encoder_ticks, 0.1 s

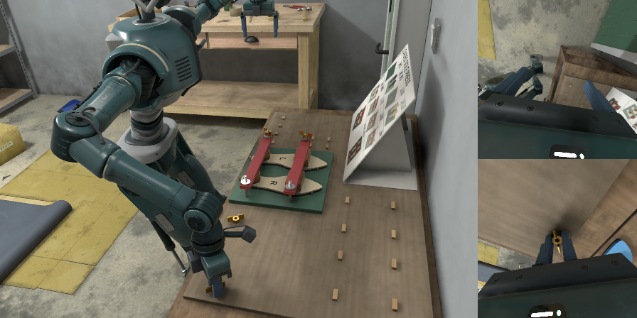R joints 64 95 -90 85 -85 65 -44, 306 -610 23, 0 0 -100, 54 -84 0, 17. L joints 97 89 -68 120 -74 115 118, 305 401 286, 0 1 -100, 99 -12 -1, 110. Torso joints 427. Base. Camera 507 -1203 730, -17 83 -53, 99 15 -8
2781,3132,1027,3020,1077,2789,1552,17,3150,3056,1280,3414,1203,3361,3391,110,427,0,0,2048

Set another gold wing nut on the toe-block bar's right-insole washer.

2782,3132,1029,3022,1074,2791,1554,8,3150,3055,1280,3414,1203,3362,3392,110,427,0,0,2048
